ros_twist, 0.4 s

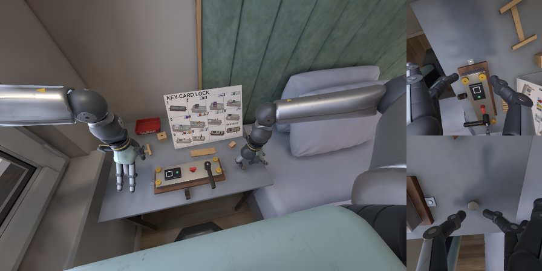R 405 -288 52, -1 -2 -100, 0 -100 2, 31, tips 0 -25 145, 23 103 129, 0 24 146, -23 96 135. L 436 190 154, 0 0 -100, 95 -32 0, 59, tips 0 39 145, 23 -100 131, 0 -38 147, -23 -99 132. Base. Camera 130 -16 657, 63 -13 -77, -20 -98 0

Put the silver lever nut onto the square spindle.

right_twist: {linear: {x: 0.000, y: 0.002, z: -0.047}, angular: {x: 0.02, y: 0.00, z: 0.05}}
right_gripper: {position: 0.032}
right_thumb: {thumb_x: 0.000, thumb_y: 0.000, thumb_z: 0.000}
right_index: {index_x: 0.000, index_y: 0.000, index_z: 0.000}
right_middle: {middle_x: 0.000, middle_y: 0.000, middle_z: 0.000}
right_ring: {ring_x: 0.000, ring_y: 0.000, ring_z: 0.000}
left_twist: {linear: {x: 0.000, y: 0.000, z: 0.000}, angular: {x: 0.00, y: 0.00, z: 0.00}}
left_gripper: {position: 0.059}
left_thumb: {thumb_x: 0.000, thumb_y: 0.000, thumb_z: 0.000}
left_index: {index_x: 0.000, index_y: 0.000, index_z: 0.000}
left_middle: {middle_x: 0.000, middle_y: 0.000, middle_z: 0.000}
left_ring: {ring_x: 0.000, ring_y: 0.000, ring_z: 0.000}
cmd_vel: {linear: {x: 0.000, y: 0.000}, angular: {z: 0.000}}
